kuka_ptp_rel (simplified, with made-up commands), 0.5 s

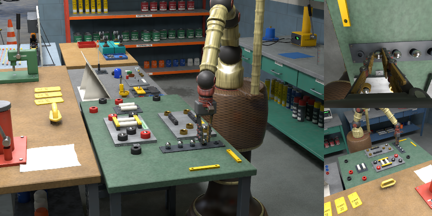R joints -54 22 35 86 0 37 147, 373 467 34, 0 -1 -100, 100 -5 0, 23. Torso joints 248. Base. Camera 1176 2330 832, -29 -91 -31, -95 31 0

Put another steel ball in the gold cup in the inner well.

PTP_REL {A1 1.61, A2 -5.32, A3 0.00, A4 4.20, A5 0.02, A6 1.08, A7 -1.63}
GRIP(18.5)
